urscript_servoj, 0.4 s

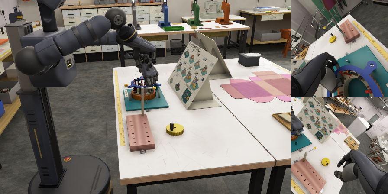R joints 129 68 -106 90 106 -74 -3, 546 -374 318, 0 0 -100, 91 42 0, 4, tips 15 33 125, 16 61 125, 6 43 74, -10 40 66, -21 39 59. L joints 84 29 -88 94 87 -54 -4, 540 -5 83, 0 3 -100, -37 93 3, 2, tips 17 -34 106, 18 -58 107, 7 -45 63, -10 -43 56, -22 -41 51. Torso joints 635. Base. Camera 597 -1322 629, -5 91 -41, 100 4 -3
servoj([2.2545, 1.1866, -1.8488, 1.5684, 1.8498, -1.2847, -0.0441]) # right
rq_move(244) # right
set_thumb([0.015, 0.033, 0.125]) # right
set_index([0.016, 0.061, 0.125]) # right
set_middle([0.006, 0.043, 0.074]) # right
set_ring([-0.010, 0.040, 0.066]) # right
set_little([-0.021, 0.039, 0.059]) # right
servoj([1.4743, 0.4995, -1.5420, 1.6400, 1.5130, -0.9425, -0.0663]) # left
rq_move(250) # left
set_thumb([0.017, -0.034, 0.106]) # left
set_index([0.018, -0.058, 0.107]) # left
set_middle([0.007, -0.045, 0.063]) # left
set_ring([-0.010, -0.043, 0.056]) # left
set_little([-0.022, -0.041, 0.051]) # left
set_torso([0.635])
set_base([0.000, 0.000, 0.0000])

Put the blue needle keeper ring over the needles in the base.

set_thumb([0.015, 0.032, 0.125]) # right
set_index([0.015, 0.061, 0.126]) # right
set_ring([-0.010, 0.041, 0.065]) # right
set_little([-0.022, 0.040, 0.059]) # right
servoj([1.4550, 0.4998, -1.5500, 1.6384, 1.4963, -0.9269, -0.0677]) # left
rq_move(255) # left
set_thumb([0.017, -0.042, 0.103]) # left
set_index([0.020, -0.050, 0.103]) # left
set_little([-0.021, -0.040, 0.052]) # left
set_base([0.000, 0.000, 0.0004])
